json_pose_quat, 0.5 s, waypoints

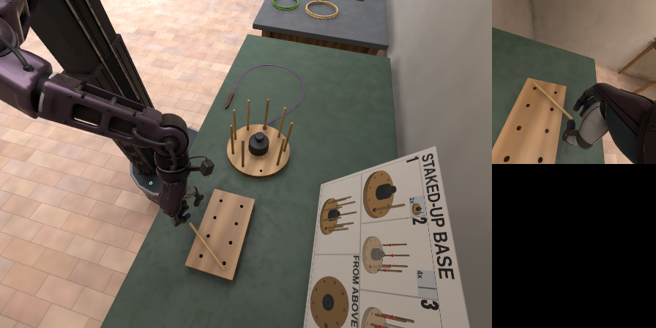R 385 -541 120, 36 9 -93, -50 -83 -27, 9, tips 14 24 90, 15 55 92, 5 36 63, -8 34 56, -18 33 50. Base. Camera 518 -707 628, -5 51 -86, 99 11 1
{"arm": {"position": [0.385, -0.541, 0.120], "rotation": [0.094, -0.941, 0.279, -0.164], "gripper": 0.009, "thumb": [0.014, 0.024, 0.090], "index": [0.015, 0.055, 0.092], "middle": [0.005, 0.036, 0.063], "ring": [-0.008, 0.034, 0.056], "little": [-0.018, 0.033, 0.050]}, "base": [0.000, 0.000, 0.000]}

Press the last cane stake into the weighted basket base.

{"arm": {"position": [0.368, -0.562, 0.062], "rotation": [0.117, -0.903, 0.378, -0.166], "index": [0.014, 0.055, 0.092]}}
